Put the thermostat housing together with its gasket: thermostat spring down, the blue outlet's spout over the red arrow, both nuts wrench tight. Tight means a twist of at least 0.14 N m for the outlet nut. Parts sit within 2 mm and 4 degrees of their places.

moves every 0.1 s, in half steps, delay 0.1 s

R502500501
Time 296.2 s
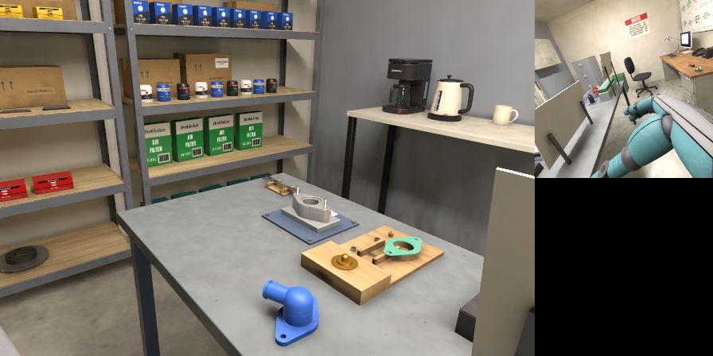C520 R447524303582545534539499408080t513490603i518589604m503589605e351521372

B503499498
B512495494
B524490488
B536485483
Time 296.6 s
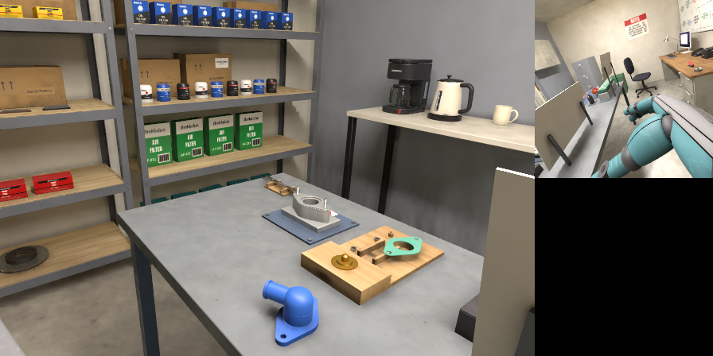C520 R451524304583545533537499407080t513490603i518589604m503589605e356522375

B546482478
B554478473
B560475470
B563474469
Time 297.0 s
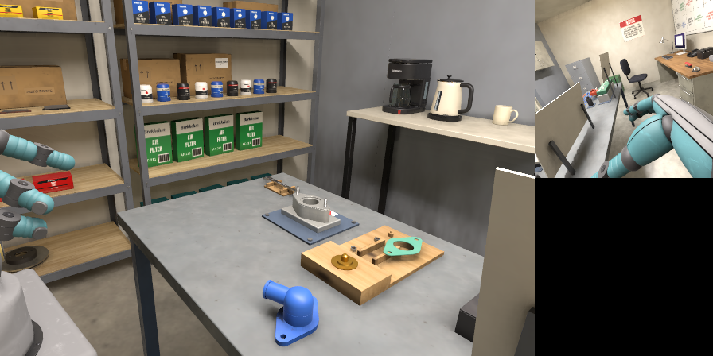C520 R467524309585545528532499405080t513490603i518589604m503589605e372522383

R504500499 B563474469
B560475470
B555477473
B548480476
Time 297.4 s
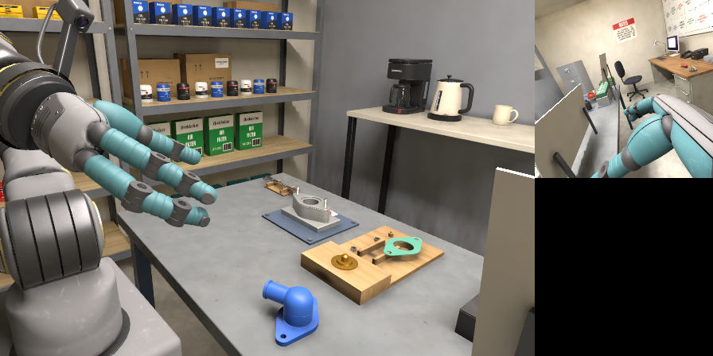C520 R490524314587545520523499403080t513490603i518589604m503589605e402521396

B538484481
B527489486
B514494493
hold
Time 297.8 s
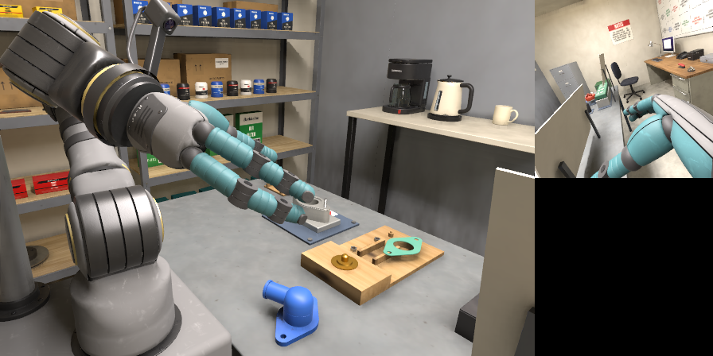C520 R504524315588545516518499402080t513490603i518589604m503589605e423521403

hold
hold
hold
hold
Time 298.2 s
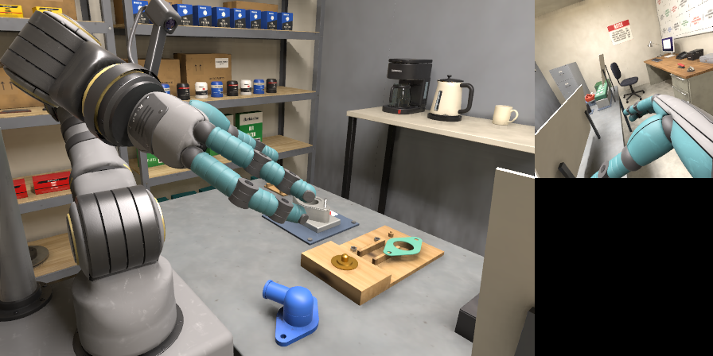C520 R503524315588545516518499402080t513490603i518589604m503589605e423521402

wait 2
Ri499500500m500493500
Ri497500500m500475495
Ri496500500m501455478
Ri496500500m502457461
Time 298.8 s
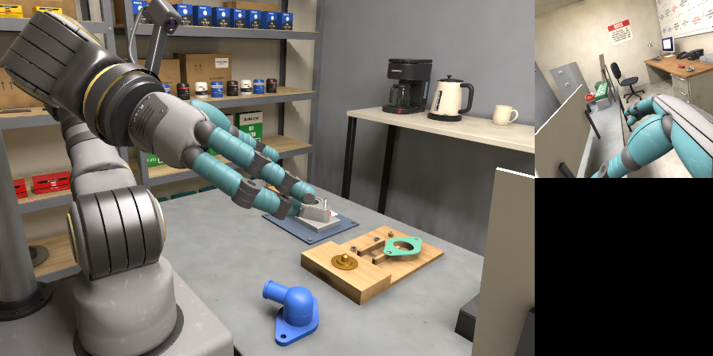C520 R503524315588545516518499402078t513490603i516589604m504572603e423521402

Rm500474464
Rm500492482
Rm501498494
Rm501499497
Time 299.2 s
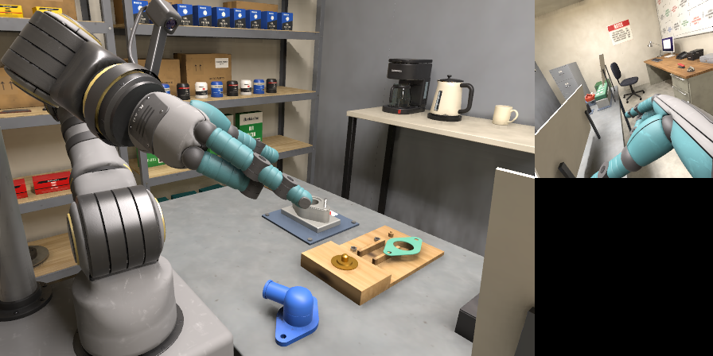C520 R503524315588545516518499402060t513490603i513588604m505537566e423521402

hold
R508504503502498502500m500500498
R521510510506496504500
R540522522511492511500
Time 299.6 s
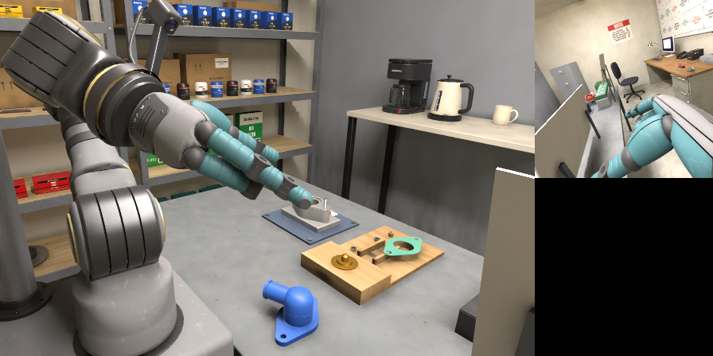C520 R503525315588545517519499402060t513489603i513588604m505536563e423521402

R563536538519486518500e502470472
R584554555526480526500e503458460
R600572579533476533500e506450448
R611588608537472541500e513442439
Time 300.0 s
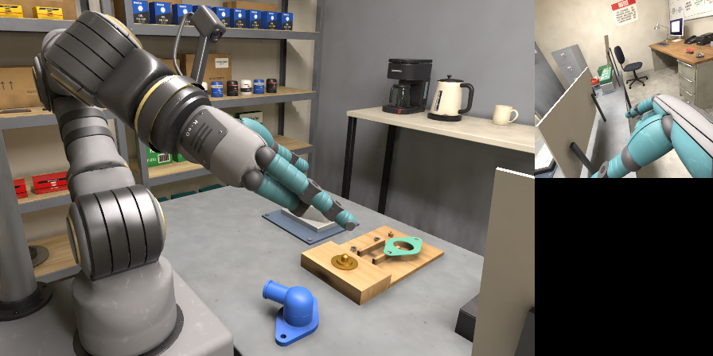C520 R515532323579552531527515405060t513489603i513588604m505537563e424515397

R622600645537464541500e518436425
R630590674529454531500e518434409
R628560690519448508500e517440399
R620530693511448485500e517448395
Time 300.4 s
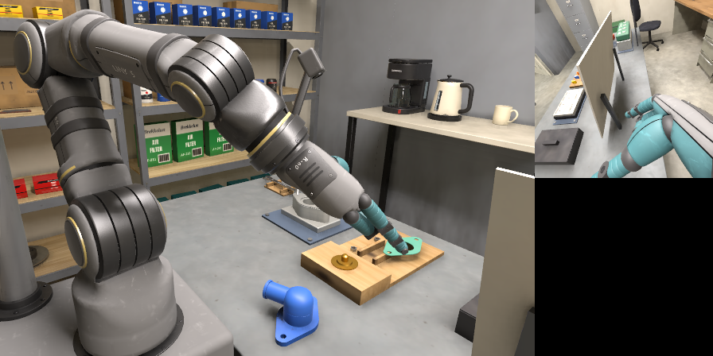C520 R532546344562558553539535415060t513489603i513588604m505537563e426508388

R606510696507452470500
R585508700505458466500
R561516704505464470500
R533530706502470476500
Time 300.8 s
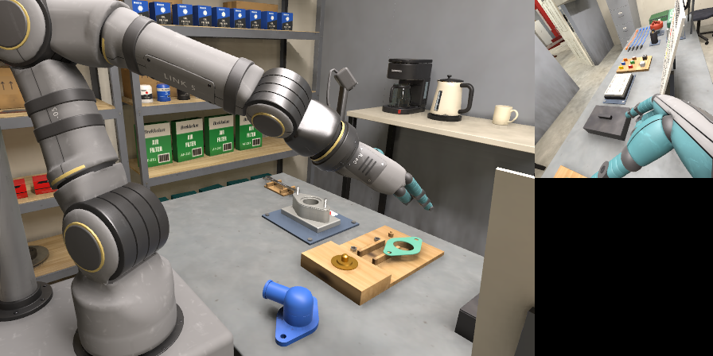C520 R549548380552548571566530431060t513489603i513588604m505537563e431499369

R501548703497476484500
R469566696491482493500e580480457
R440580680484486501500e580486479
R425590650479494508500e581490497
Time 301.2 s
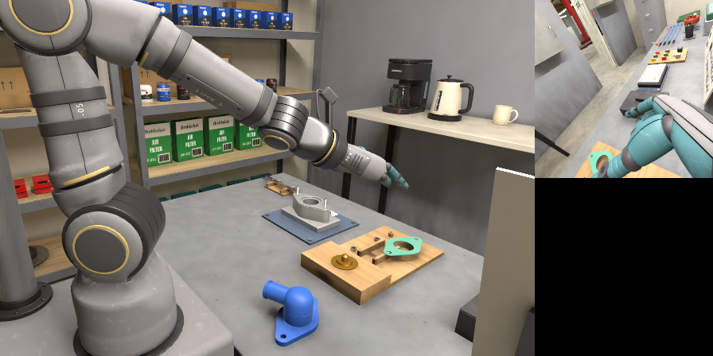C520 R548557412546547575576523439060t513489603i513588604m505537563e443495361

R427596600477508512500e579496513
R446594546477526512500e576500527
R468588497477540510500
R481580464475548506500
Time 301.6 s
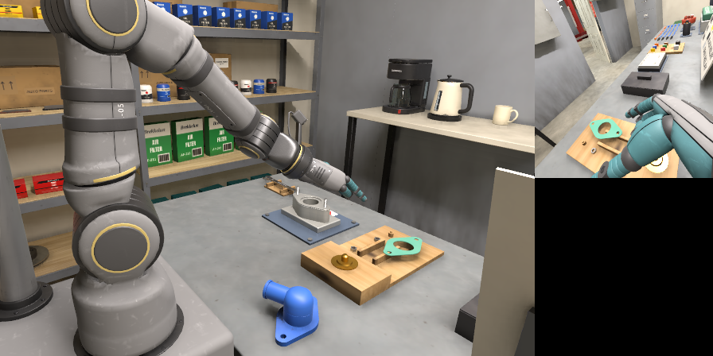C520 R538573423550559564568520429060t513489603i513588604m505537563e456494363

R488566451476548502500e552510551
R488554449474544498500e540512550
R486540453474538496500e528512549
R487528459476530494500e520512542
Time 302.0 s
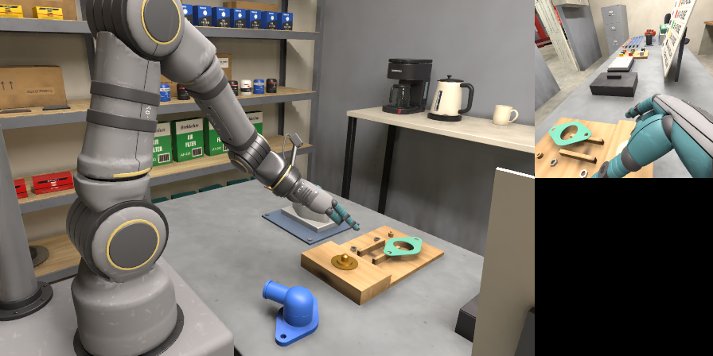C520 R536583415563566542548509413060t513489603i513588604m505537563e463496371

R489518469482524494500e513510533
R494510479488516495500
hold
R501502494
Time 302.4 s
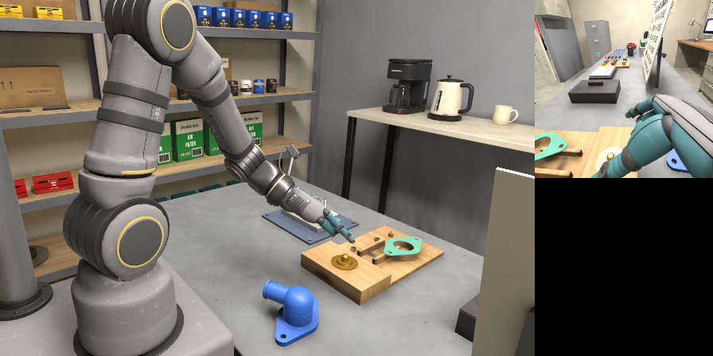C520 R535585410569567529538501408060t513489603i513588604m505537563e465497375

hold
hold
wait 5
R508516501t500504501i500496501
R512532501t500507501i500492501
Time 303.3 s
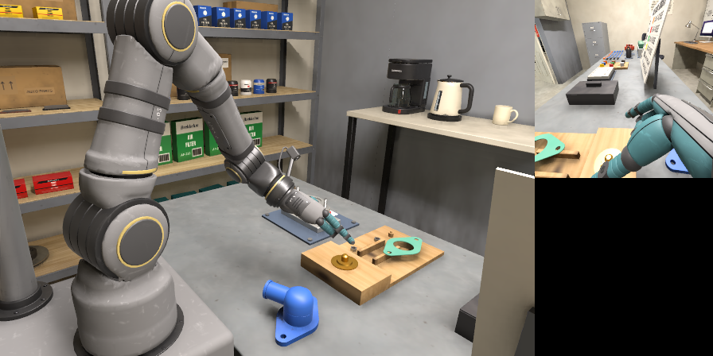C520 R535585410569567529538500408058t513490603i513586605m505537563e465498376

R516550501t500512501i500488501
R518558502t500513500i500492499
R520560502t500512500
R520558504t500512500i500495499
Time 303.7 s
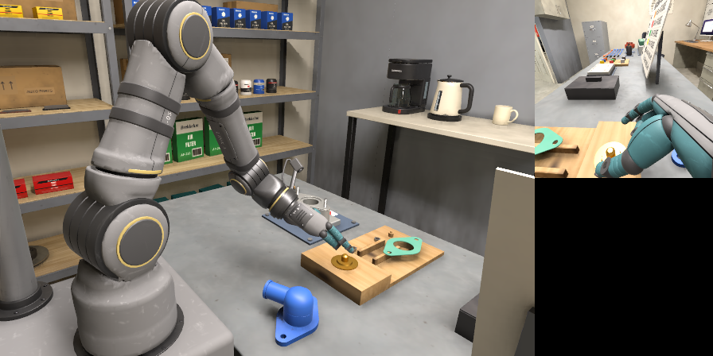C520 R537594410569567528538500407037t513505604i513573606m505537563e470501382

R520548504498498500500t500512500i500490500
R518536506t500502500i500497500
R514520503t500504500i500495500m500500498
R508510503500500500500t500501500i500497500m500500499
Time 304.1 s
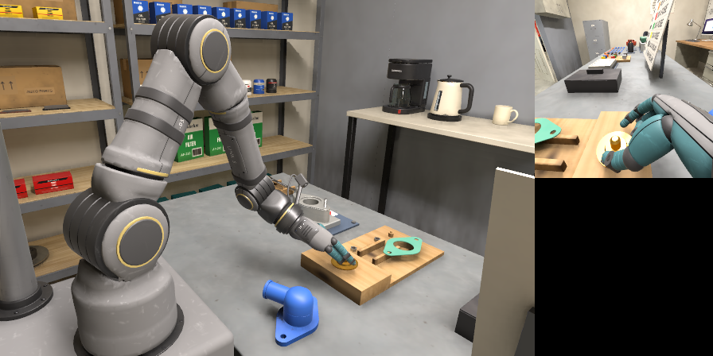C520 R540601411569567528539499408026t513513605i513567605m505537562e475505387

Rt500503500i500495500m500500501
Rt500504500i500495500m500500501
Rt500504500i500494500
Rt500504500i500494500
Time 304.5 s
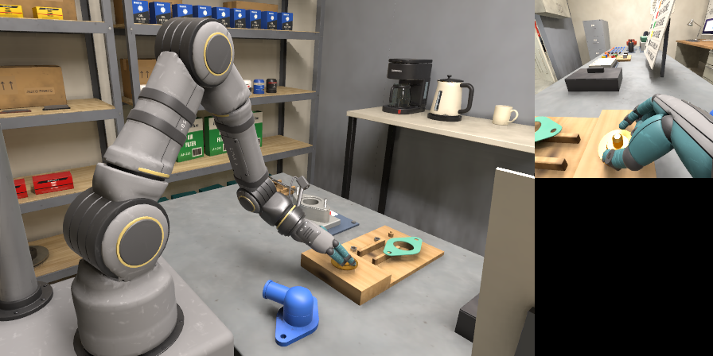C520 R540601411569567528538499408020t513516605i513562606m505537562e475505387

Rt500504500i500494500
Rt500505500i500494500
Rt500505500i500494500
Rt500505500i500494500
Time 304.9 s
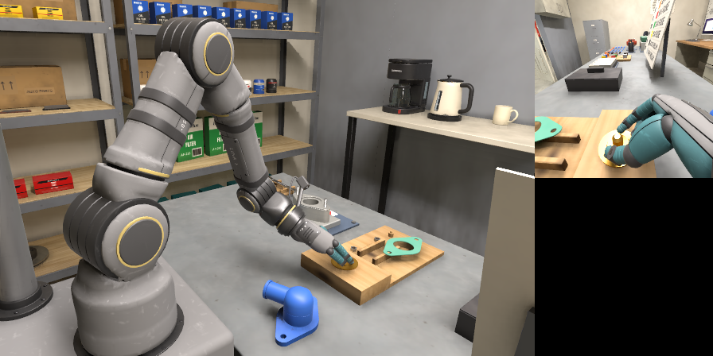C520 R540601411569567528538499408011t513522605i513554606m505537562e475505387

Rt499505500i500494500
Rt500505500i501494500
Rt500505500i501493500
Rt500502499i501496499
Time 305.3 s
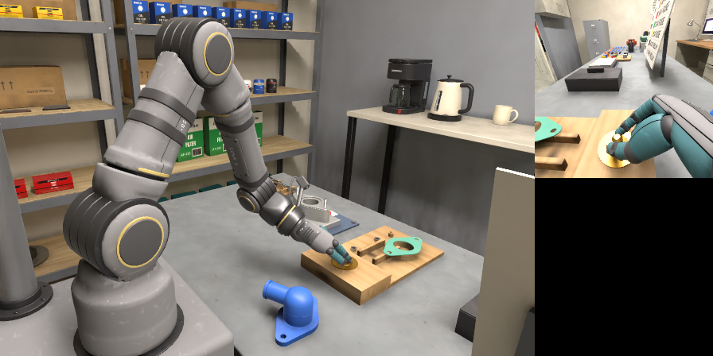C520 R540601411569567528538499408004t513526605i513549607m505537562e475505387

Rt500506498i501493497m500500498
Rm500500497
Rt501508498i501493498
Rm500500497
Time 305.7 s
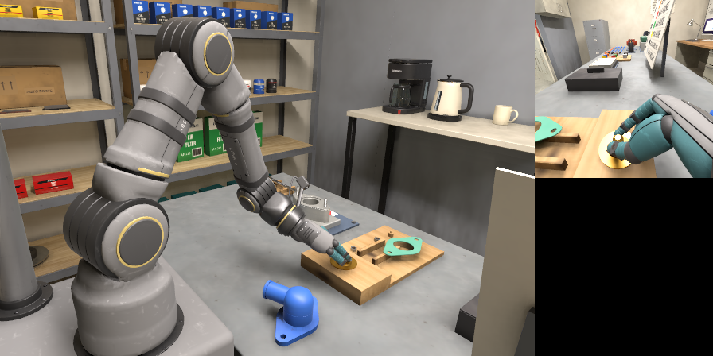C520 R540601411569567528538499408003t513526604i514547606m505537560e475505387

hold
hold
R500490498m500500498
R500478498
R500462498
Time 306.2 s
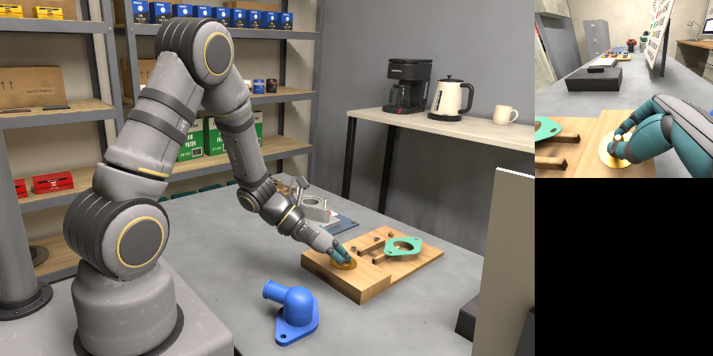C520 R540601411569567528538499408003t513526605i514547606m505537558e475505387

R502454500
R502454500
R502462500
R502474498
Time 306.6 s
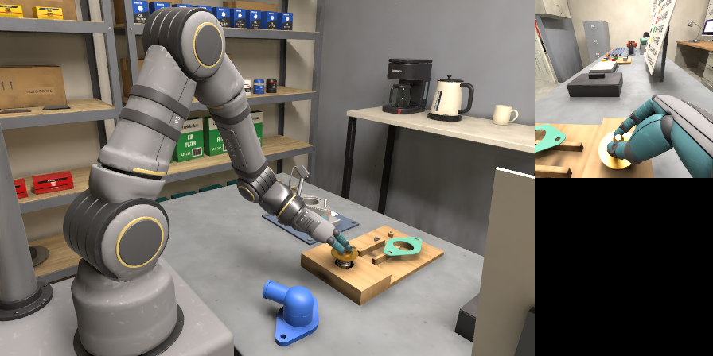C520 R540594411569567528538500408003t513526605i514547606m505537557e471501382

hold
hold
hold
R500500500
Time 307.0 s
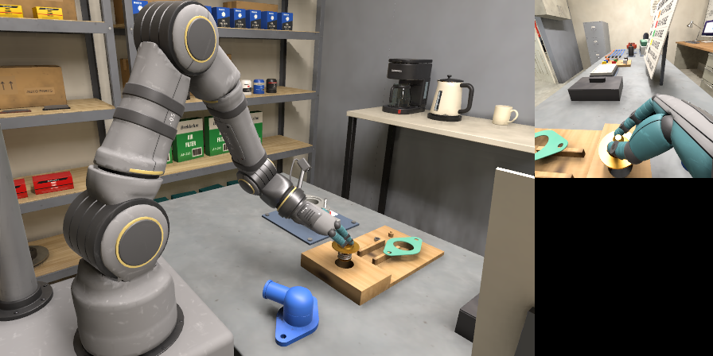C520 R540591411569567528538499408003t513526605i514547606m505537557e471501381

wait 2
R499480508500498500500
R498460520500494500500
R494432542500488500500
R491418563500484502500
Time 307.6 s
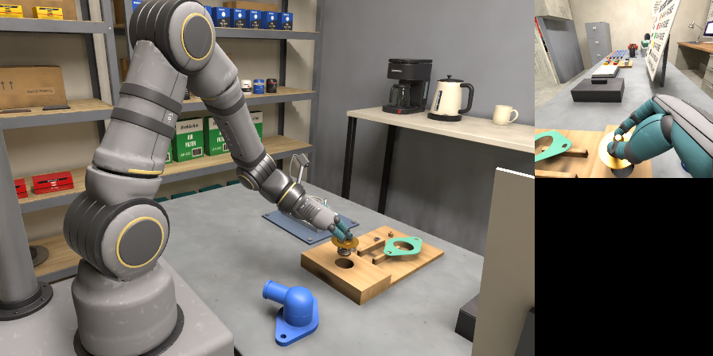C520 R540588413568567529540499408003t513526605i514547606m505537557e470500380

R486426593500480502500
R482446615500478502500
R479470631500478502500
R478486639500478500500
